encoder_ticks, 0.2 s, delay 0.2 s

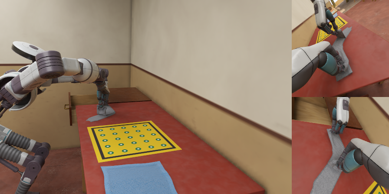R joints -11 135 56 122 106 -47 11, 642 -82 877, -9 -15 -99, 55 82 -17, 0, tips 22 49 152, 25 69 154, 9 56 78. L joints 116 58 -67 119 101 -68 -19, 650 133 840, 1 0 -100, -22 98 0, 0, tips 22 -51 151, 30 -70 154, 6 -68 153. Torso joints 208. Base. Camera 655 -1689 1379, 18 95 -26, 98 -18 4
1927,3581,2689,3431,3250,1511,2178,0,22,49,152,25,69,154,9,56,78,3372,2709,1284,3399,3193,1275,1828,0,22,-51,151,30,-70,154,6,-68,153,208,0,0,2048

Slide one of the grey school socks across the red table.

1846,3667,2731,3338,3288,1454,2094,0,22,57,149,26,61,151,9,56,78,3371,2709,1284,3399,3193,1275,1828,41,22,-23,153,30,-93,155,6,-91,155,208,0,0,2048
